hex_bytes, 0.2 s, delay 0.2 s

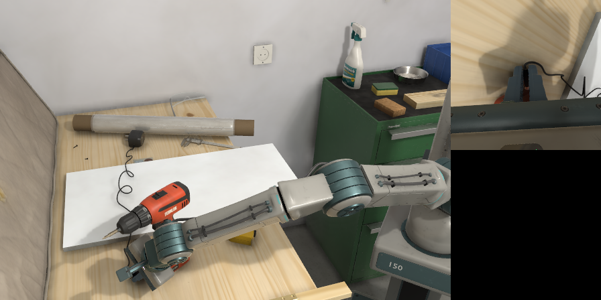R -216 808 756, -49 79 37, -58 -61 53, 8. Camera 830, 0 52 85, 100 0 0

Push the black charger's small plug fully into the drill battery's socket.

7F38057FE800800800FFF
